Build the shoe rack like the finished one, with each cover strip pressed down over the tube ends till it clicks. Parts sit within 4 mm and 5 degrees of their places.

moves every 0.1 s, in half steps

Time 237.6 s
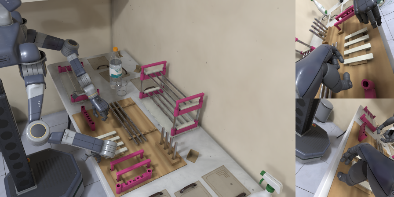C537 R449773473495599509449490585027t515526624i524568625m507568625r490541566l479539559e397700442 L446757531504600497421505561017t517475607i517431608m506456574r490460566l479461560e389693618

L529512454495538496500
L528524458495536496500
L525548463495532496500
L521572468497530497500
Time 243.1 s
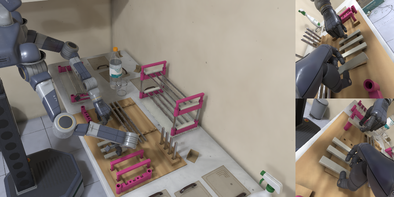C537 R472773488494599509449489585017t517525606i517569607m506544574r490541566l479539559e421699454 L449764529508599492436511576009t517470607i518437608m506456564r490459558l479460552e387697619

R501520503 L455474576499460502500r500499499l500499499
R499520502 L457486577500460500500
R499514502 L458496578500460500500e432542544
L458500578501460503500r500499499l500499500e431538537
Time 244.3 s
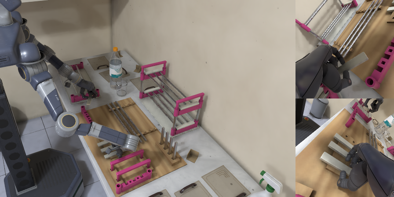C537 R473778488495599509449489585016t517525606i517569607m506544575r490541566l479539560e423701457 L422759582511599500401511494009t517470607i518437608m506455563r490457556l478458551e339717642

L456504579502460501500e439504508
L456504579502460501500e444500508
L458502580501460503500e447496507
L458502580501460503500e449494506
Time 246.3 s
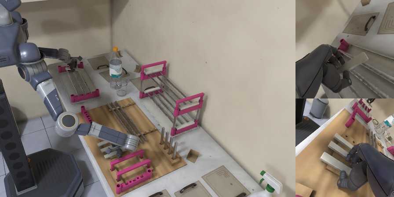C537 R473778488495599509449489585016t517525606i517569607m506544575r490541566l479539560e423701457 L378761667501599511498511401009t517470607i518437608m506455563r490457556l478458551e297714639

L459500576500462500500e508506497
L459500576500462500500e512504503
L459500576500462500500e516502507
L459502576500462500500e519500511
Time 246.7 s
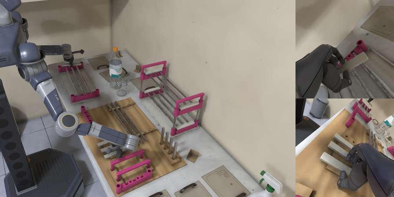C537 R473778488495599509449489585016t517525606i517569607m506544575r490541566l479539560e423701457 L370761682498600510523510403009t517470607i518437608m506455563r490457556l478458551e299715639

L467504564502468501500e518498513
L474504548502476501500e515496511
L483502528502486501500
hold
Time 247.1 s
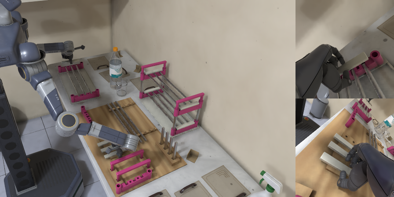C537 R473778488495599509449489585016t517525606i517569607m506544575r490541566l479539560e423700457 L363762695496599509544510411009t517470607i518437608m506455563r490457556l478458551e303715641

L497498501
L498498499501500498500
hold
Rt500501500i500499500
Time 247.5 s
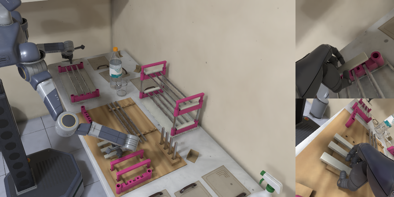C537 R473778488495599509449489585016t517525606i517569607m506544575r490541566l479539560e423700457 L363762695496599510545510411009t517470607i518437608m506455563r490457556l478458551e302715641

R499506497t500505500i500495500 L498506499498500499500
R500516496 L498516499495500498500
R499514497i501495500 L497522501493500497500
R498506499i501495500 L499522502493500497500
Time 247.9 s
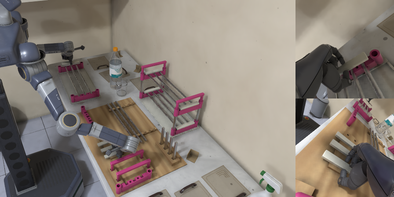C537 R473780488495599509449489585010t517530606i518565608m506544575r490541566l479539560e424701459 L363765695497600506545507411009t517470607i518437608m506455563r490457556l478458551e303716640

Rt500499500i500500501 L498514499
Rt500499499i500498499m500500499r500500499l500500499
Rt500502499i500497498m500500497r500500497l500500497 L498500499
Rt501503498i501495497
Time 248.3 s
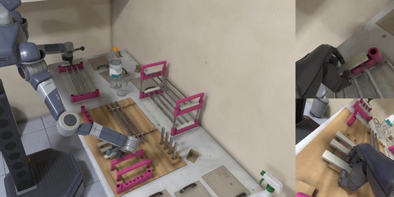C537 R473780488495599509449489585010t517529606i518564607m506544573r491541565l479539559e424701459 L363767695498600505545505411009t517470607i518437608m506455563r490457556l478458551e303716639

Rt501505499i501495498m500500497r499500497l500500497
R500498500i501495499m500500497r499500497l500500498
Rm500500497l501500498
Rm500500497r500500497l501501498
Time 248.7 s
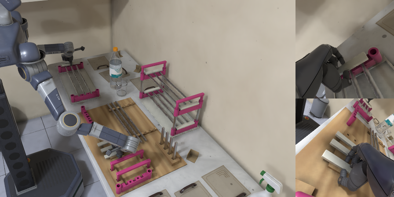C537 R473780488495599509449489585009t517530606i518563608m506544569r490540562l479540556e424701459 L363767695498600505545505411009t517470607i518437608m506455563r490457556l478458551e303716639

Rm500500497l500501498
hold
R497490501m500500497r500501497l500500498
R497476501
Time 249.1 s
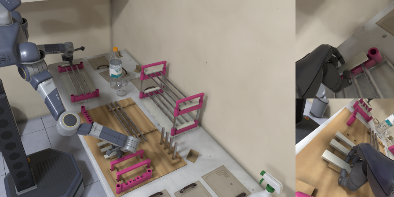C537 R473779488495599509449489585008t518530606i518563608m506544566r490541559l478541553e424701459 L363767695498600505545505411009t517470607i518437608m506455563r490457556l478458551e303716639

R495460506500502500500m500500497l500501498
R488450517e481486469
R475452541m500501498r500501499l500501499e474492471
R462460566e469504477
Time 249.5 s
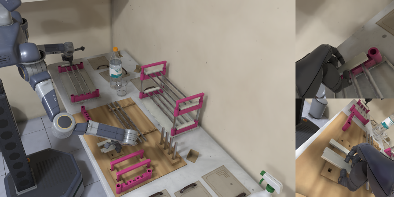C537 R471771491495599509450490586008t518530607i518563608m506544563r490541557l478541552e419699453 L363767695498600505545505411009t517470607i518437608m506455563r490457556l478458551e303716639

R453468586500502500500e469512486
R449476593e474516495
R447478594500502500500e480516500
R447480593e487516505
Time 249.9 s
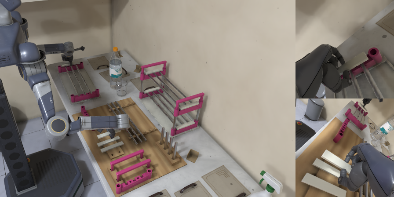C537 R460765512495600508451491586009t518530607i518563608m506545563r490542557l478542551e414702451 L363767695498600505545505411009t517470607i518437608m506455563r490457556l478458551e303716639

R447480593501502498500e494516508
R449482593e502514514
R448482595498502499500e510514518
R447484594e515514524
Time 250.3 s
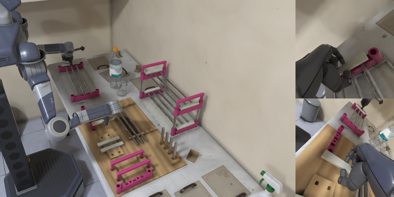C537 R449761533496600507452492587009t518530607i518563608m506545563r490542557l478542551e414705454 L363767695498600505545505411009t517470607i518437608m506455563r490457556l478458551e303716639

R447490594e520516529 Lt501495498
R447494593500502500500e524516535
R447498594e528518541
R448498595501502498500e531516549
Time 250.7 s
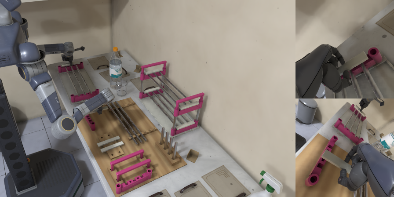C537 R438759553496600506453493588009t518530607i518563608m506545563r490542557l478542551e419708461 L363767695498600505545505411009t518470607i518437608m506455563r490457556l478458551e303716639

R447498594501502498500e532516556
R447498593e531514562
R449500593500502500500e532514569
R449502593e532512576
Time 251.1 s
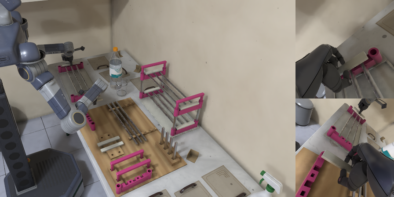C537 R427759574497600505454494588009t518530607i518563608m506545563r490542557l478542551e427711475 L363767695498600505545505411009t518470607i518437608m506455563r490457556l478458551e303716639

R447504594501502498500
R447508593
R448512591501502498500
R452514588
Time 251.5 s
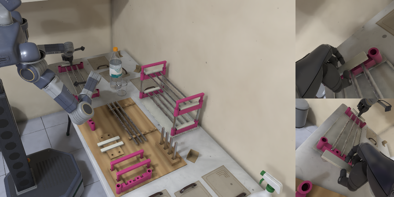C537 R415761595497600505454494589009t518530607i518563608m506545563r490542557l478542551e431714494 L363767695498600505545505411009t518470607i518437608m506455563r490457556l478458551e303716639

R462520571501502498500e507500573
R476530544
R491524520500502500500
hold
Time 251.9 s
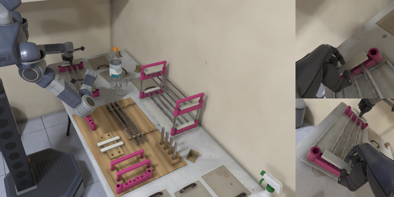C537 R409767606498600504455495589009t518530607i518563608m506545563r490542557l478542551e432714505 L363767695498600505545505411009t518470607i518437608m506455563r490457556l478458551e303716639

R499500497
hold
hold
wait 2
R502498496 L502498496
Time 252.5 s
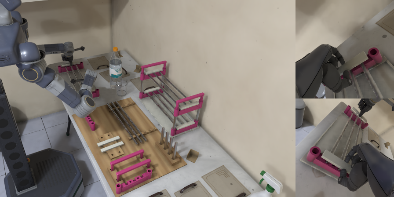C537 R409767607498600504456495589009t518530607i518563608m506545563r490542557l478542551e431715505 L363767695498600505545505411009t518470607i518437608m506455563r490457556l478458551e303716639

hold
R502498496
hold
hold
R498502499 L496500498
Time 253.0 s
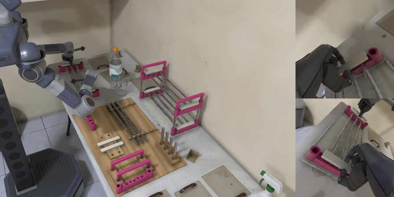C537 R410767606498600504456495589009t518530607i518563608m506545563r490542557l478542551e431714505 L363767695498600505545505411009t518470607i518437608m506455563r490457556l478458551e303716639

R498506499500498500500 L494504499
R498508499498498499500 L495506498
R500508500 L497504497
R501514498 L499510497
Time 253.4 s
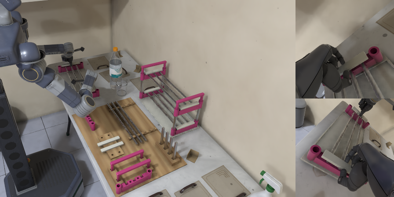C537 R409768607498600503455496589009t518530607i518563608m506545563r490542557l478542551e431715506 L363768695498600505545505411009t518470607i518437608m506455563r490457556l478458551e302717639

R499518497 L499518497
R497512497
R499504497 L499502497
hold
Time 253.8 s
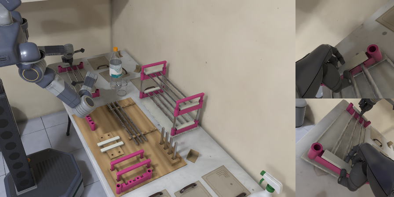C537 R409771607498600503455496589009t518530607i518563608m506545563r490542557l478542551e430715506 L363771695498600505545505411009t518470607i518437608m506455563r490457556l478458551e303717638

hold
Rt500503498i500496498r500501499 L499500497t500496498i500504499
R499500497t500501499i500499499r500501500 Lt500499499i500501499
Rt500499500i500501500r500499500 Lt500501500i500499500
Rt500497500i500502500r500499500 Lt500503500i500498500
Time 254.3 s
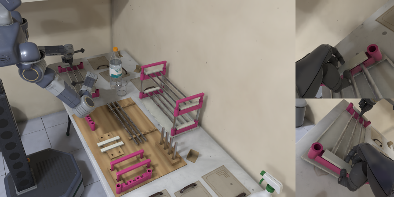C537 R409771607498600503455496589009t518530606i518564608m506545563r490543556l478542551e430716506 L363771695498600505545505411010t518470607i518437608m506455563r490457556l478458551e303717638

R501498498t500496501i500503500 Lt500504500i500497500
R501496498t500496500i500504500 L501494498t500504500i500496500e500494509
R499488497m500500501r500500501l500500501 L501486498m500501502r500501502l500501501
R496482500m500499505r500499502l500498504 L497482501t499501500i499498500m500501506r500501504l501502503
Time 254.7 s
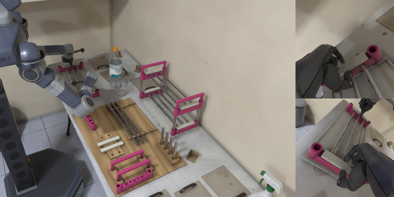C537 R409770607498600503455496589016t518525607i518568608m506545563r490542556l478542551e431715506 L363770695498600505545505411016t518475607i518433608m506456563r490458556l478458551e303717639

R492486512497500497500t499500500i499501500m500498507r500499506l500499503 L492484512496500498500m500502507l501502506
R486492522495500496500m500498508l501498505 L489488524493500497500m500501507r500501506
R487498520495500496500m500500506l501499504 L491498520494500495500m500500505
R493504510m500501504r500500502l501499504 L494506508m500499504r500501505l500500502
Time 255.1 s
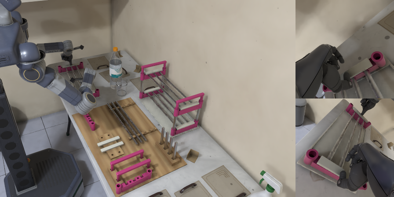C537 R408769610500600501455499589016t517525607i517569608m506542571r490541562l478540556e432714511 L361768699499600501545501411016t517475607i517432608m506458571r490459562l479460557e302715640

R497504501r500500502l500500502 L497510501r500500502l500500502
Rm500500502r500500502l500500502 L499514497500500500500r500500502
Rm500500501r500500502 L501530492
Rr500500502 L502546490t500500501e510508493
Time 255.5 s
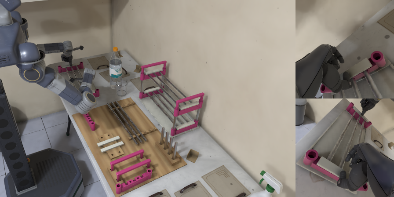C537 R407769610501600501455500589016t517525607i517569608m506543574r490541564l478539559e432714512 L361770699501600500545500411015t517474605i517432608m506457574r490460565l478460559e302716639

L500544491
hold
Lt501506507
Lt502507509
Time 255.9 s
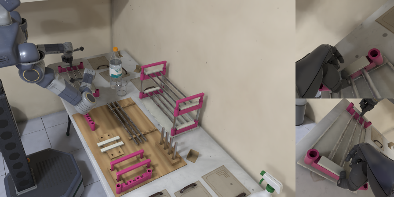C537 R407769610501600501455500589016t517525607i517569608m506543574r490541566l479539560e432713512 L362772698501600500545500410011t516470600i517432608m506457574r490460566l478460559e303716639

L495536498t502508510
Lt503509510
R499500506 Lt503510511
R498500510 Lt503511511
Lt503512512
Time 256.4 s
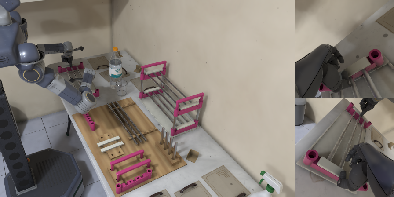C537 R407769611501600501455500589016t517525607i517569608m506543574r490541566l479539560e432713513 L362771699502600500545500411013t516472601i517432608m506457574r490460566l478460559e302716640

Lt503512511
Lt504513511
hold
R500502504 L498536495t504513510
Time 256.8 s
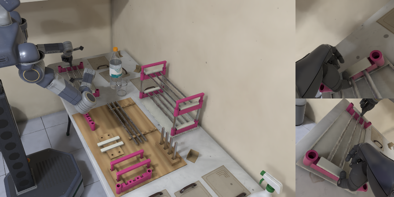C537 R407769611501600501455500589016t517525607i517569608m506543574r490541566l479539560e432713513 L361771699502600500545500411014t517473603i517432608m506457574r490460566l478460559e302715640

R500508504 L496514498
R500518504 L496488500
R501534498 L498476499t503512507
R502548490e492510494 L501472498t501508504
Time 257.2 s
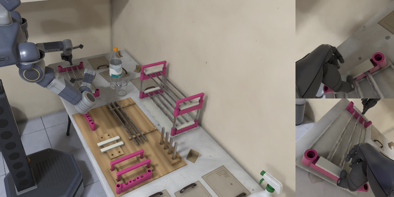C537 R407771611501600501455500589014t517527602i517569608m506543574r490541566l479539560e431714513 L361767699501600499545499411026t520485613i517432608m506457574r490460566l479460559e302715640

R502548490t499499502 L501478498t498495497l500501501
R501544494t500497505 L500492500t497490494
Rt500496507 Lt497490494
Rt500495508
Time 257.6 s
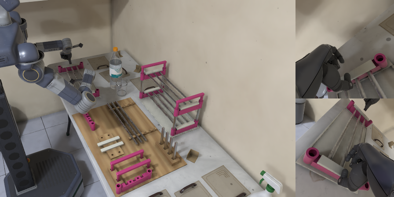C537 R408771611502600500455500589012t517529600i517569608m506543574r490541566l479539560e432713513 L360765699501600500545500411017t517476607i517432608m506457574r490460566l478461560e302715641

Rt500494509
Rt500493509
Rt500492510 L503502503
Rt500491511 L506504507
Rt501490511
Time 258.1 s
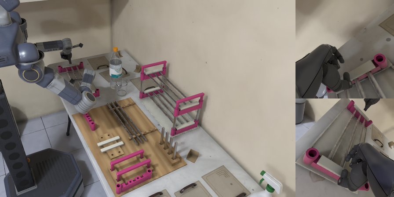C537 R407771611502600501455500589013t516528601i517569608m506543574r490541566l479539560e432713513 L361765699501600500545500411016t517475607i517432608m506457574r490460566l478461560e302715641

hold
Rt501490511
hold
R501536494t501490511 L503494499e498492505
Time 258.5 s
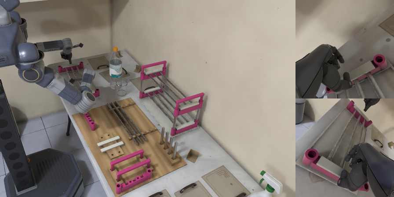C537 R407771611502600501455500589014t516527602i517569608m506543574r490541566l479539560e432713513 L361765700501600500545500411016t517475607i517432608m506457574r490460566l478461560e302714641

R499512497 L506474496500502500500e495488511
R500486500 L513456486500506500500
R503466493500500504500t501490508 L528458462500516500500
R512454479503506503500t501492504 L541466437500524500500
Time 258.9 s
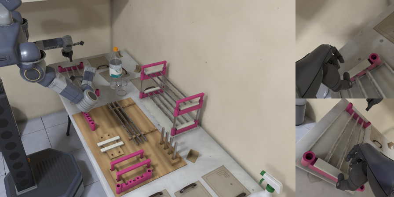C537 R408767612501600499455501589023t517519613i517569608m506543574r490541566l479539560e433712513 L364758696500600500540500408016t517475607i517432608m506457574r490460566l478461560e301713642

R526454457504514502500t500504496 L550474417500530500500e505502498
R542466440502520501500t499508494 L556480409500532500500e510500502
R555476426500524500500t499508494 L561484409500534500500e517502506
R564482417500528500500e488504409 L562484412500536500500e525504507
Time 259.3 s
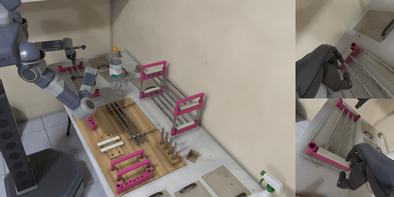C537 R416759600501600501468500595017t517524608i517569608m506543574r490541566l479539560e433713499 L376753678501600500517500401016t517475607i517432608m506457574r490460566l478461560e303714642

R566482416500528500500 L560484411500536500500e531504509
R567482414500528500500 L561484409500534500500e539502511
R565482413497530501500 L561484409500534500500e547502512
R565482415497530501500 L560484411500534500500e552502510
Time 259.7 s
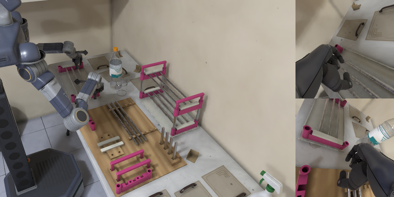C537 R433754579500600501492499600016t517526607i517569608m506543574r490541566l479539560e427713479 L391749656500600501487501401016t517475607i517432608m506457574r490460566l478461560e311714645

R564484417498528499500 L556484414498534499500e557500510
R560484424500526500500 L553484421498532499500
R547486440500520500500 L542488436500524500500
R531490459498514499500 L529492456500516500500
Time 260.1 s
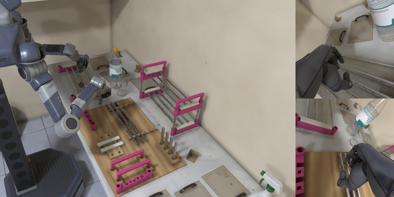C537 R444751564500600501510499600016t517526607i517569608m506543574r490541566l479539560e420712466 L402746640500600501467501406016t517475607i517432608m506457574r490460566l478461560e323715646

R513496480 L513496480
R502500495
R498500499500500500500
hold
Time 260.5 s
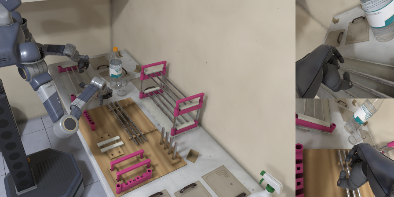C537 R446751563500600500512500599016t517526607i517569608m506543574r490541566l479539560e419711464 L403746639500600500465500406016t517475607i517432608m506457574r490460566l478461560e325715646

hold
L498500499500502500500
hold
R499500497
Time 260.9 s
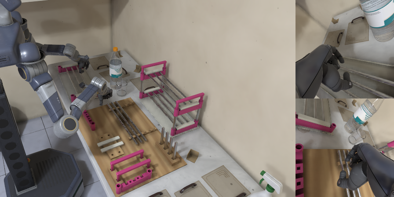C537 R446751563500600500512500599016t517526607i517569608m506543574r490541566l479539560e419711464 L403746639500600500464500407016t517475607i517432608m506457574r490460566l478461560e325715646

hold
hold
hold
B501497500
B505490500
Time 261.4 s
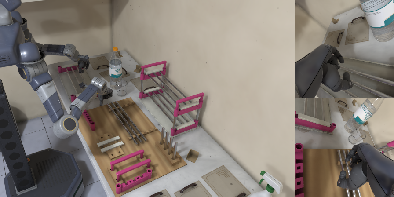C537 R446751562500600500512500599016t517526607i517569608m506543574r490541566l479539560e419711464 L403746639500600500464500407016t517475607i517432608m506457574r490460566l478461560e325715646

B511481500
B516472501
B521463501
B524455501
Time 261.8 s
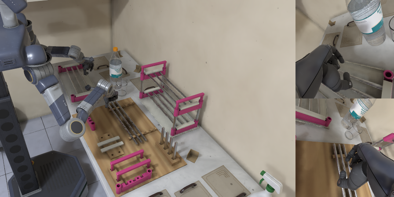C537 R457751556501600500511500599016t517526607i517569608m506543574r490541566l479539560e431711458 L414746633500600500465500406016t517475607i517432608m506457574r490460566l478461560e336715639

R500500496 B527450500
B530446500
B532443501
B532442501
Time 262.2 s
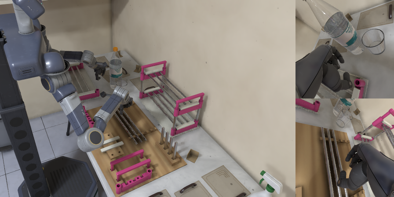C537 R480751542500600500511500599016t517526607i517569608m506543574r490541566l479539560e454711444 L437746619500600500465500406016t517475607i517432608m506457574r490460566l478461560e359715626

B531442501
B530444501
B528448501
B526453500
